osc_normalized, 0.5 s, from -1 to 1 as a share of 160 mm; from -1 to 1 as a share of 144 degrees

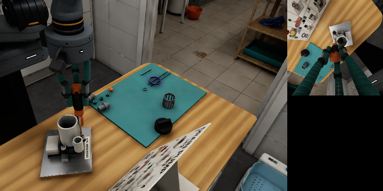R 455 79 232, 1 -1 -100, -16 -99 1, 31. Base. Camera 880 -180 672, -47 60 -65, 74 67 8

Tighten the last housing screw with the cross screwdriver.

[0.007, 0.003, 0.059, 0.001, 0.002, 0.042, 0.71, 0.000, 0.000, 0.000]
